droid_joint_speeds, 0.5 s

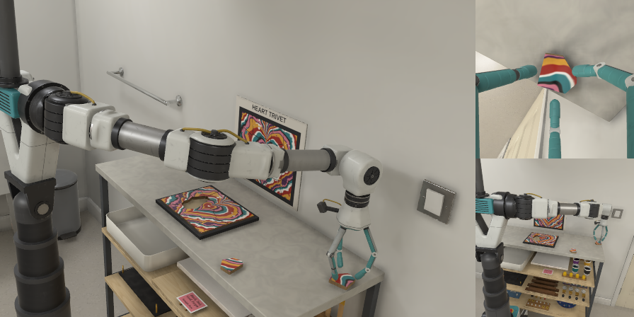R joints 85 73 -92 55 93 -82 -10, 477 -768 38, 0 0 -100, 99 -14 0, 54, tips 0 -33 199, 28 17 199, -29 17 200. Torso joints 389. Base. Camera -524 -1295 792, 68 63 -38, 70 -71 6

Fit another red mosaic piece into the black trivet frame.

[-0.06, -0.02, 0.00, -0.02, 0.02, 0.05, -0.01, 0.69, 0.000, 0.000, 0.000, 0.000, 0.000, 0.000, 0.000, 0.000, 0.000, 0.000, 0.000, 0.000, 0.000]
